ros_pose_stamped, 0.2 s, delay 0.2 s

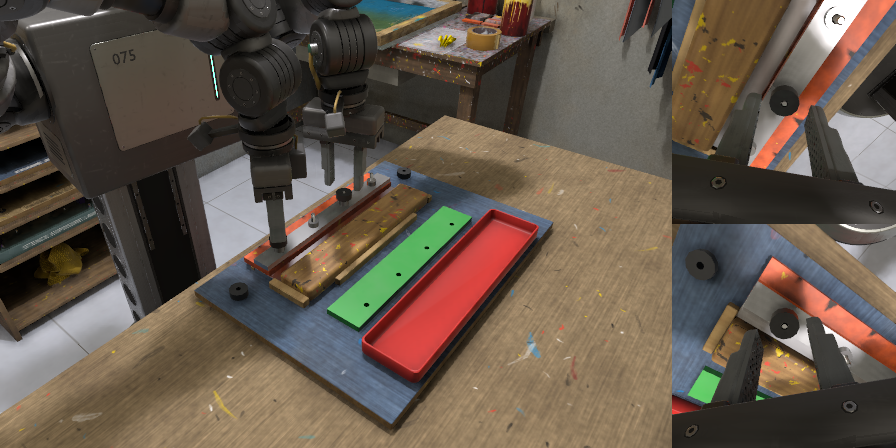R 415 -15 85, 0 0 -100, -83 56 0, 37. L 393 133 85, 0 0 -100, -89 -45 0, 37. Camera 904 -339 507, -60 54 -59, 67 74 -2
right_pose: {position: {x: 0.4154, y: -0.0149, z: 0.0849}, orientation: {x: 0.471, y: -0.882, z: -0.001, w: 0.000}}
right_gripper: {position: 0.0370}
left_pose: {position: {x: 0.3933, y: 0.1332, z: 0.0845}, orientation: {x: 0.851, y: -0.526, z: -0.001, w: 0.000}}
left_gripper: {position: 0.0370}

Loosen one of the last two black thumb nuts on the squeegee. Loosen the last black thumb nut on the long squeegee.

right_pose: {position: {x: 0.4156, y: -0.0152, z: 0.0630}, orientation: {x: 0.471, y: -0.882, z: -0.001, w: 0.000}}
left_pose: {position: {x: 0.3938, y: 0.1331, z: 0.0626}, orientation: {x: 0.851, y: -0.525, z: -0.001, w: 0.000}}
